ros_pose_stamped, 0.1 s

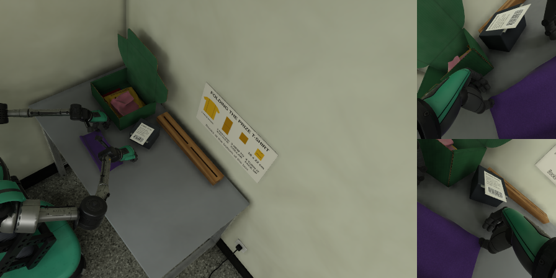R 580 -87 24, 2 8 -100, 100 2 2, 24, tips 15 27 124, 21 66 125, 4 66 125, -13 67 122, -28 69 109. L 581 126 25, 1 0 -100, -100 8 -1, 24, tips 15 -27 125, 21 -66 125, 4 -66 126, -12 -67 122, -28 -69 109. Base. Camera 131 -797 1534, 48 30 -82, 74 -65 19
right_pose: {position: {x: 0.5804, y: -0.0866, z: 0.0235}, orientation: {x: -0.699, y: -0.714, z: -0.033, w: 0.021}}
right_gripper: {position: 0.0237}
right_thumb: {thumb_x: 0.0151, thumb_y: 0.0273, thumb_z: 0.1241}
right_index: {index_x: 0.0212, index_y: 0.0659, index_z: 0.1250}
right_middle: {middle_x: 0.0041, middle_y: 0.0661, middle_z: 0.1252}
right_ring: {ring_x: -0.0128, ring_y: 0.0671, ring_z: 0.1217}
right_little: {little_x: -0.0277, little_y: 0.0688, little_z: 0.1091}
left_pose: {position: {x: 0.5809, y: 0.1263, z: 0.0252}, orientation: {x: -0.680, y: 0.734, z: -0.002, w: 0.006}}
left_gripper: {position: 0.0240}
left_thumb: {thumb_x: 0.0152, thumb_y: -0.0272, thumb_z: 0.1249}
left_index: {index_x: 0.0207, index_y: -0.0663, index_z: 0.1250}
left_middle: {middle_x: 0.0043, middle_y: -0.0660, middle_z: 0.1256}
left_ring: {ring_x: -0.0122, ring_y: -0.0669, ring_z: 0.1217}
left_little: {little_x: -0.0276, little_y: -0.0689, little_z: 0.1092}
base: {forward: 0.0000, left: 0.0000, turn_left: 0.000}

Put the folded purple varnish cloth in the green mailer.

right_pose: {position: {x: 0.5839, y: -0.0868, z: 0.0267}, orientation: {x: -0.690, y: -0.723, z: -0.041, w: -0.011}}
right_gripper: {position: 0.0261}
right_thumb: {thumb_x: 0.0151, thumb_y: 0.0258, thumb_z: 0.1241}
right_index: {index_x: 0.0212, index_y: 0.0680, index_z: 0.1249}
right_middle: {middle_x: 0.0041, middle_y: 0.0677, middle_z: 0.1252}
right_ring: {ring_x: -0.0128, ring_y: 0.0681, ring_z: 0.1217}
right_little: {little_x: -0.0277, little_y: 0.0696, little_z: 0.1091}
left_pose: {position: {x: 0.5861, y: 0.1261, z: 0.0283}, orientation: {x: -0.673, y: 0.739, z: -0.023, w: 0.025}}
left_gripper: {position: 0.0257}
left_thumb: {thumb_x: 0.0152, thumb_y: -0.0257, thumb_z: 0.1244}
left_index: {index_x: 0.0207, index_y: -0.0672, index_z: 0.1260}
left_middle: {middle_x: 0.0043, middle_y: -0.0676, middle_z: 0.1251}
left_ring: {ring_x: -0.0122, ring_y: -0.0685, ring_z: 0.1217}
left_little: {little_x: -0.0276, little_y: -0.0704, little_z: 0.1092}
